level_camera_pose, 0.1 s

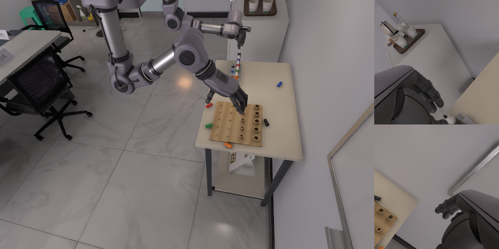R 81 492 494, 0 100 0, 97 0 -23, 96, tips 15 -12 123, 26 105 124, 5 106 125, -16 106 122, -40 102 103. L 263 676 1166, 0 100 -1, -48 -1 -88, 19, tips 15 -30 124, 22 -64 125, 5 -64 126, -11 -41 66, -27 -38 59. Base. Camera 849, -8 77 63, 100 10 0
R520623373500600500597500477096t500500500i500500500m500500500r500500500l500500500 L566669542500600499452499412019t500500500i500500500m500500500r500500500l500500500 B500500500

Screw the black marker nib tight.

L566670542500600500501500400019l500500499
